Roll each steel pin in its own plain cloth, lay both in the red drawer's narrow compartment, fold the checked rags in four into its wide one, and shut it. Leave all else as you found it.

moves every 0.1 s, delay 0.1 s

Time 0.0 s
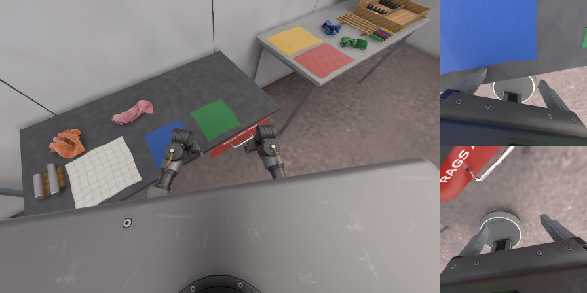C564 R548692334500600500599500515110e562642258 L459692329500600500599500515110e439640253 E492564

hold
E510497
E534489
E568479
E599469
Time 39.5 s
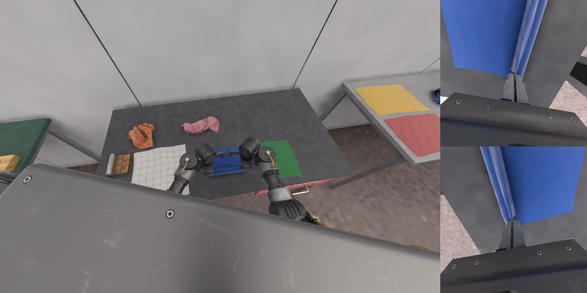C560 R531697332500600500486500599002e555636261 L483697325499600500514500401002e445643259 E512560

hold
hold
hold
hold
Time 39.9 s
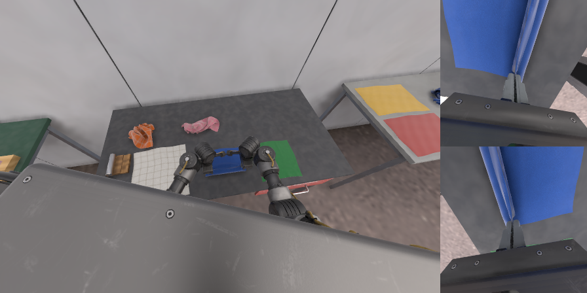C560 R531697332500600500486500599002e555636262 L483697325499600500514500401002e445643259 E512560

R500500502500500500507 L500500502500500500507
R500500503500500500514 L499500503500500500514
R499500505 L499500504
R499500505500500500508 L500501504500500500508
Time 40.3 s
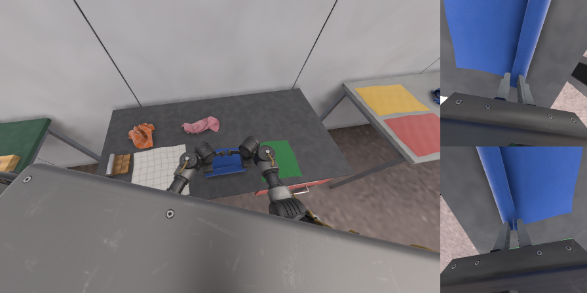C560 R531697333500600500486500599016e556636262 L482697326499600500514500401016e445643260 E512560

R499500505 L500500505
R500500504500500500508 L499500505500500500508
R500500504 L499500505
R499500504500500500508 L500500505500500500508
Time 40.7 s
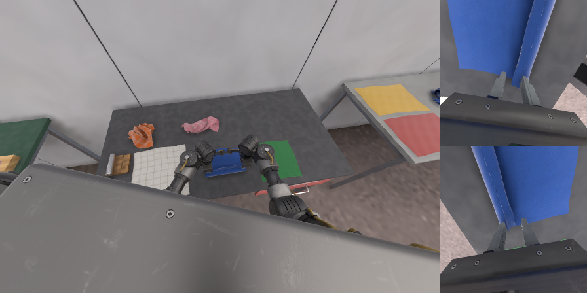C560 R531697334500600500486500599032e556635264 L482697328499600500514500401032e445643261 E512560

R499500505 L500500505
R499500505 L499500504
hold
hold
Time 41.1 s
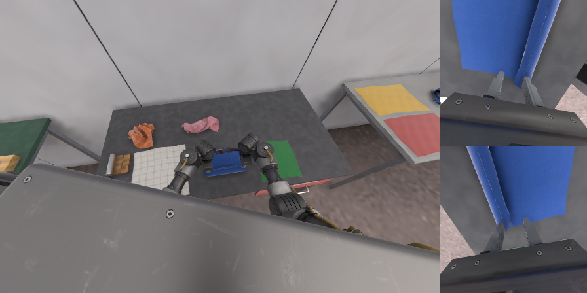C560 R531697336500600500486500599040e556634266 L482697329499600500514500401040e446643262 E512560

hold
hold
hold
Re503497506
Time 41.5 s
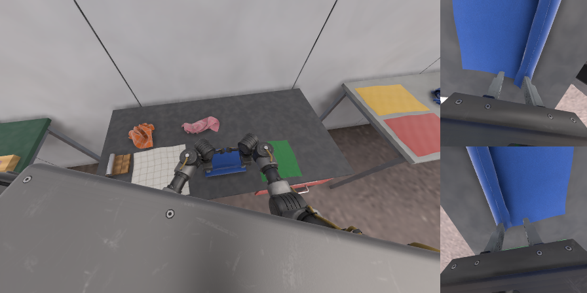C560 R531697336500600500486500599040e556634266 L482697329499600500514500401040e446643263 E512560

Re505495510
R501499500e506494512
R503494499e500498505 L501494498
R505487497e493502496 L501487496
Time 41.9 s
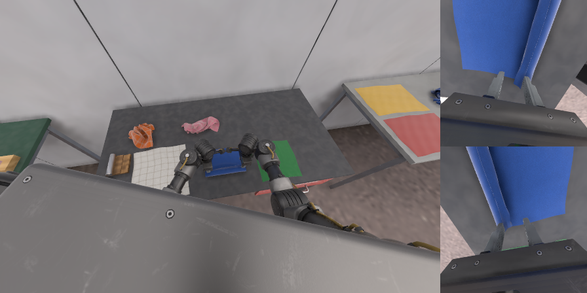C560 R531696336500600500486500599040e557633269 L482697329499600500514500401040e446643262 E512560

R509487495501505501500e493506487 L503487495503500500500
R515491493503511502500e499509482 L505493494506500501500
R523496493504515502500 L510499494509500501500
R530497493505516503500 L515501495509500501500
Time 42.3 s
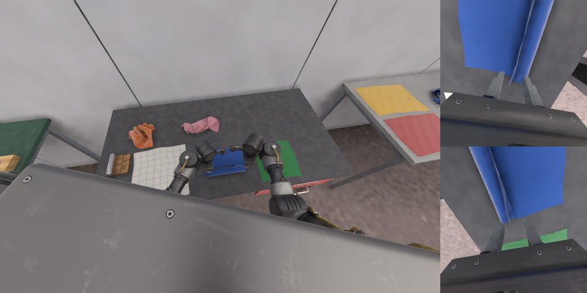C560 R537692334498600504498496600040e556636263 L484693327498600507514507401040e442643261 E512560

R536498493505516503500 L520501495509500501500
R540498493505516503500 L523501495509500501500
R541498493505515503500 L525501494510500501500
R543498493505516503500 L526501494510500501500
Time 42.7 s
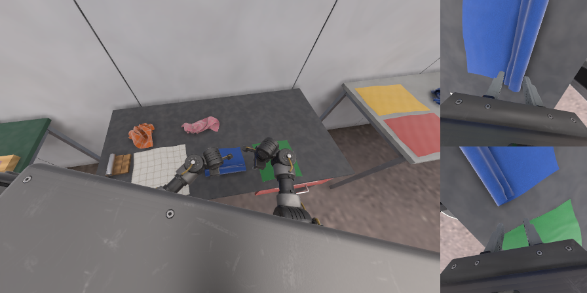C560 R551691331495599511519490598040e559639254 L492694325497598520514520403040e433642269 E512560

R542499494504516503500 L525501495509500501500
R540499495504516502500 L525501496509500501500
R536499495505515502500 L523502497509501501500
R532499496505515502500 L520502498509501501500
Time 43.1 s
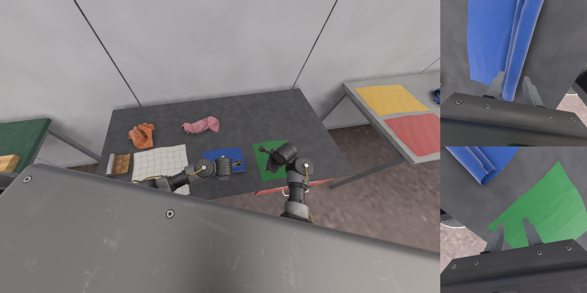C560 R567691329495598518540485591040e562641248 L502694323495594532514533407040e431639283 E512560

R524500497505516503500 L515501499509500501500
R516499499505516503500 L510501500509500501500
R508499499503511502500 L505503501506500501500
L501505501
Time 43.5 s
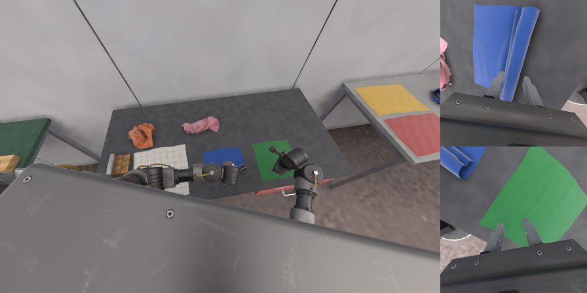C560 R574691328495597525557482580040e564642243 L506695323493590543513544411040e434634294 E512560

R500500501501501500500 L500507502
L499508503
L499510504
L500511505
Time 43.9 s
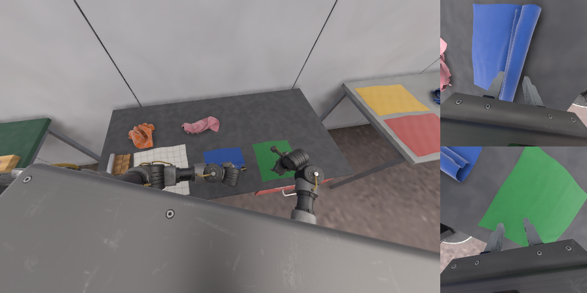C560 R574691328495596526558481579040e564642243 L506698324493590543513544411040e434634294 E512560

L499512507
L499511508
L498508506
L500504502
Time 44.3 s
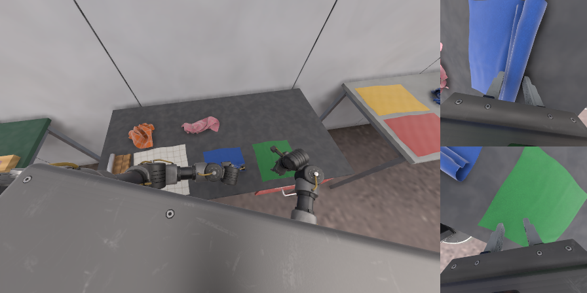C560 R574691328495597526558481579040e564642243 L506702327493590543513544411040e435633296 E512560

hold
hold
L500500499500500500494
hold
L500500499500500500494
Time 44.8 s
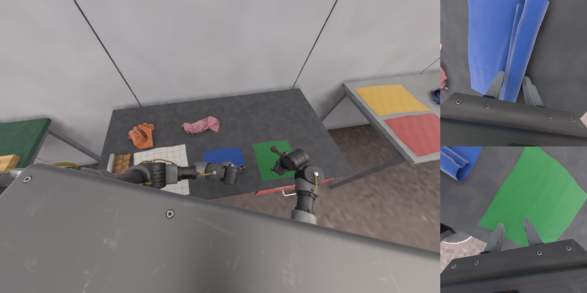C560 R574691328495597526558481579040e564642243 L506703327493590543513544411034e435633296 E512560

L500500499500500500494
hold
hold
L500500500500500500494
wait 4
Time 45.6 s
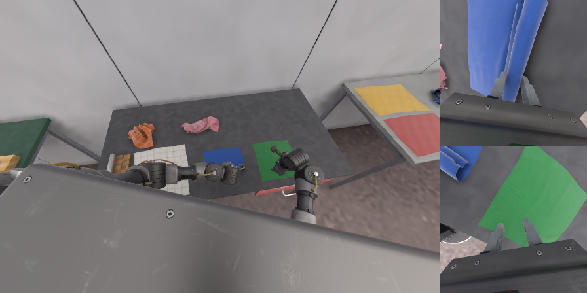C560 R574691328495597526558481579040e564642243 L506703327493590543513544411032e435633296 E512560

hold
L499501500
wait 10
Le502497506
hold
Le505495509
L500501500496500500500
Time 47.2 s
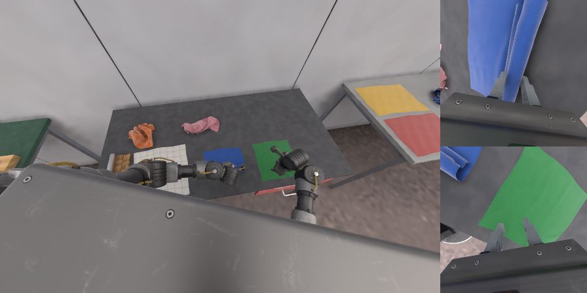C560 R574691328495597526558481579040e564642243 L506703326493590543513544411032e436632298 E512560

L500500501490500499500
L500500502484500498500
L500500503482500497500
L500500503482500497500e523510475
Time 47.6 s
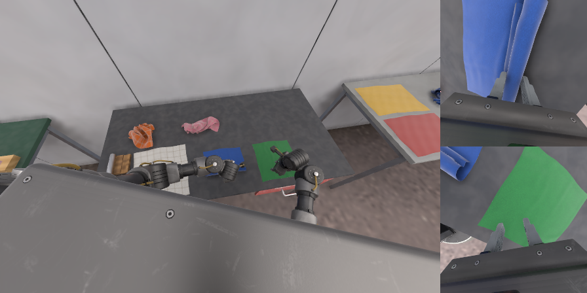C560 R574691328496597526558481579040e565642243 L506703327495595530513530405031e439636289 E512560

L499500503482499497500
R501500500 L499501503482499498500
L499501502483500498500
L499501502483500498500
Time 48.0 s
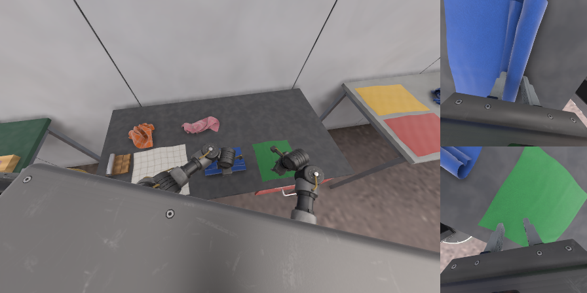C560 R574691328495597526558481579040e564642243 L506703328499600505514505401031e451637284 E512560

L499501502482500498500
L499501502481500498500
L499501502482500498500e520481530
L499501501482500498500
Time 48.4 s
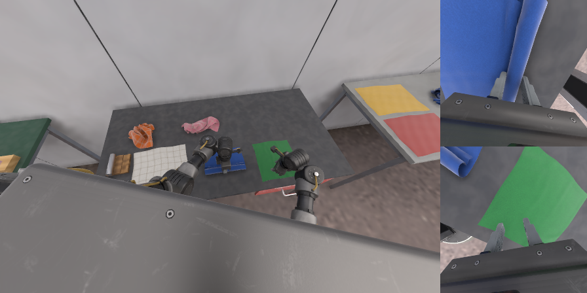C560 R574691328495597526558481579040e564642243 L505703329503598481514480403032e462632290 E512560

L499501502482499498500
L499500501485499498500
hold
L499500500498500500500
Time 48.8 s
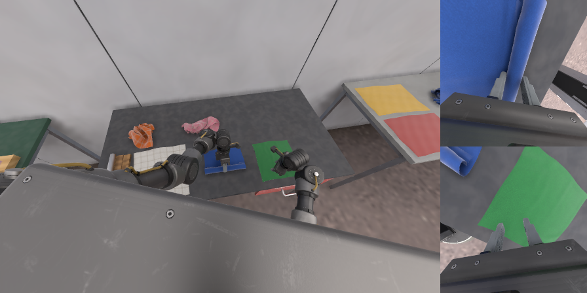C560 R574691328496597526558481579040e564642243 L506703329506591460513459410032e464625302 E512560

hold
hold
hold
hold
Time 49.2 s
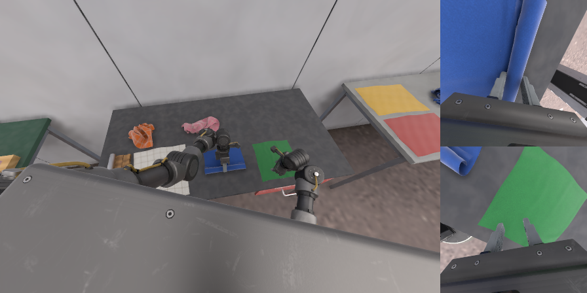C560 R574691328495597526558482579040e564642243 L505703329506591460513459410032e464625302 E512560

hold
L500500500
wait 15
L500500500500500500514
L500499500501500500511
L499499501507500501500
L499501501513500502500
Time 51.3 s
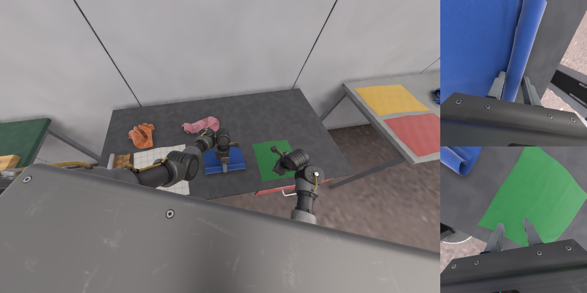C560 R574691328495597526558481579040e564642243 L505702330506592461513460409043e464626301 E512560

L499501500517500503500
L500500500519500503500
L500500500519500503500
L500500500518500503500
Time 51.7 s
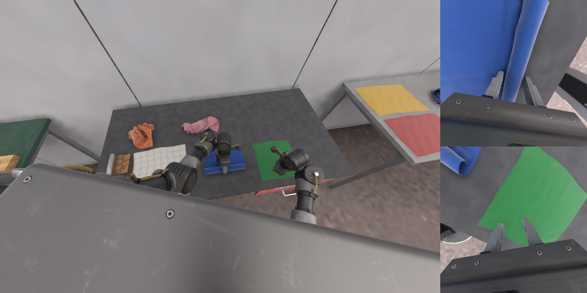C560 R574691328495597526558482579040e564642243 L505703330502598483514483403043e460633289 E512560

L500500501518500502500
L500500501518500502500
L500500500518500502500
L500500500518500503500
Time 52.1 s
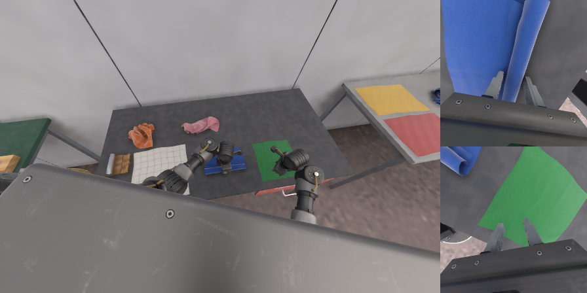C560 R574691328495597526558482579040e564642243 L505702330498600507515507401043e448637286 E512560

L500500500518501503500
L501500500518501502500
L500500500518501502500
L499500500517500502500
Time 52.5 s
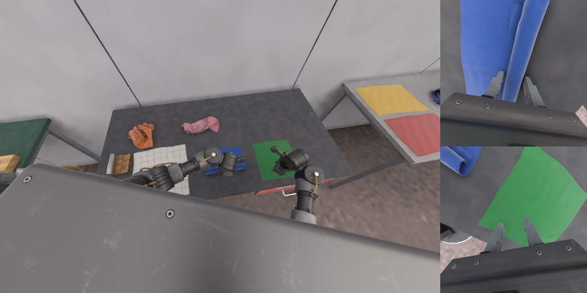C560 R574691328495597526558481579040e564642243 L506702330495595531514532406043e438634295 E512560

L499501500511500501500
hold
hold
hold
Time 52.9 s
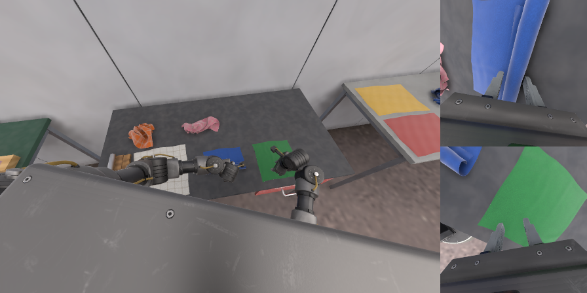C560 R574691328495597526558481579040e564642243 L505702330494590543513544411042e436631300 E512560

L500500499500500501494
hold
hold
L500500500500501500494
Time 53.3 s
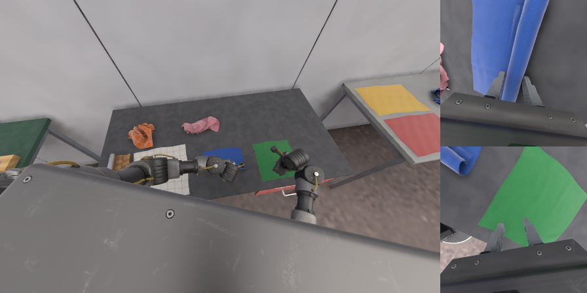C560 R574691328495597526558482579040e564642243 L505703330493590543513544411036e437631300 E512560

hold
L500500501500500500494
hold
L500500500500500500494
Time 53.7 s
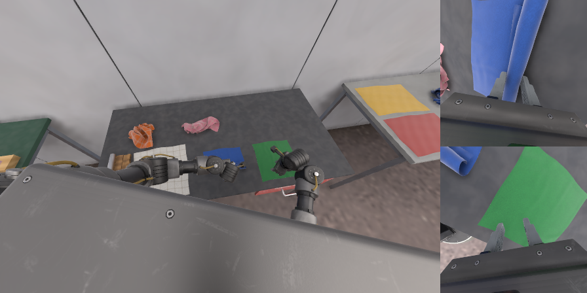C560 R574691328495597526558481579040e564642243 L505703330493590543513544411031e437631300 E512560

hold
hold
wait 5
L500500500499500500500
L500500501493500499500
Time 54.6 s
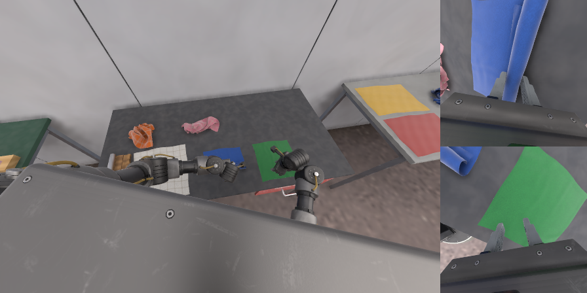C560 R574691328495597526558481579040e564642243 L505703330493590543512543411031e437631300 E512560

L500499502487500498500
L500499503483500497500
L500499503483500497500
L500500503483499497500
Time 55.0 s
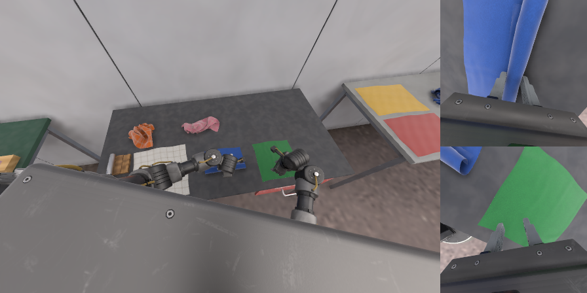C560 R574691328496597526558481579040e564642243 L505703331496597523513524404031e441636290 E512560

L499500502483499498500
L499500502482499498500
L499500502482500498500
L499500502482500498500
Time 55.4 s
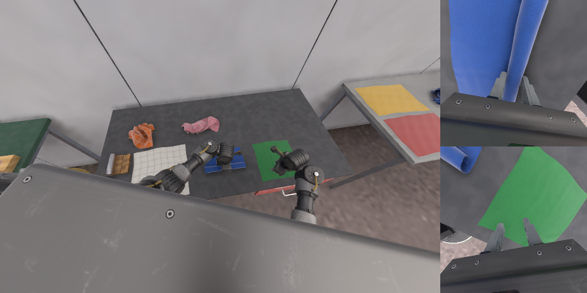C560 R574691328495597526558481579040e564642243 L505703332500600499514499401031e453636287 E512560

L499500502482500498500
L499500501482500497500e521481527
L500500501482500497500
L500500501482500498500
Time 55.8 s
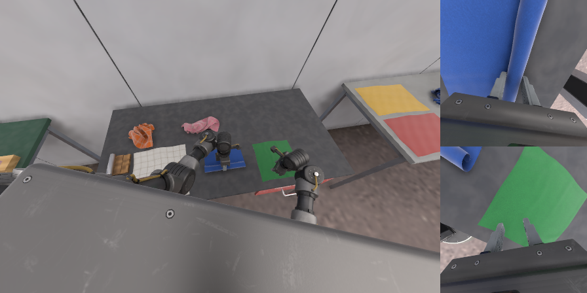C560 R574691328495597526558481579040e564642243 L505703332504597475514475404031e462629296 E512560

L500500501483500498500
L500500501489499499500
hold
hold
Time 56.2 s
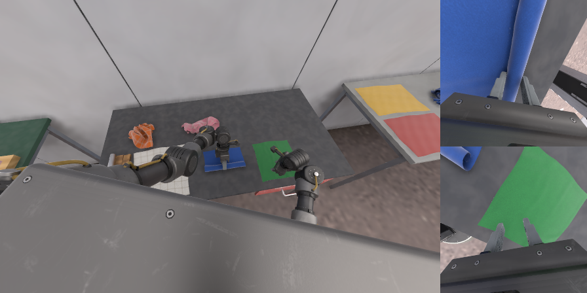C560 R574691328496597526558481579040e565642243 L505703332505591459513459410031e464622306 E512560

hold
L499500500500500500500
hold
hold
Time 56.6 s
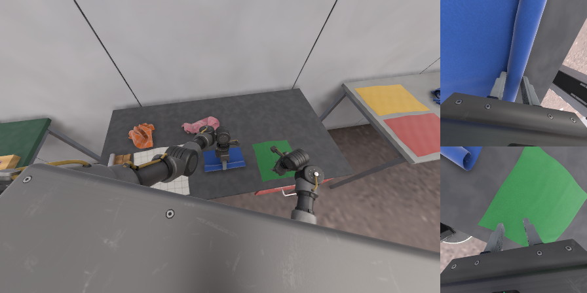C560 R574691328495597526558481579040e564642243 L505703333505591460513459410031e464622306 E512560

hold
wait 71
L500500501
Le498494510
Le497488517
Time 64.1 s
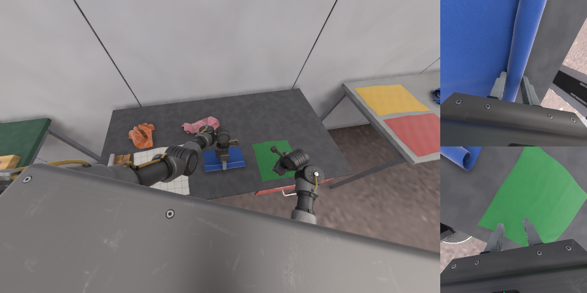C560 R574691328495597526558481579040e564642243 L505703333505591460513459410031e463621308 E512560

Le497484521
Le499483520
Le501483518
Le503483516
